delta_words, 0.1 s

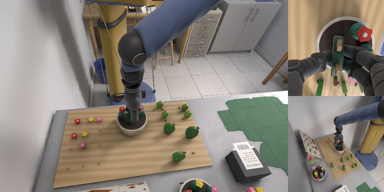R -22 601 415, 0 100 3, -18 -3 98, 10, tips 0 -16 176, 15 17 177, -15 16 178. Base. Camera 740, 3 75 66, 100 -4 0

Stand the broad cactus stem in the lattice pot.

R down 6 tipaway 0 close 10t500519491i500485494m500484494 B500500500
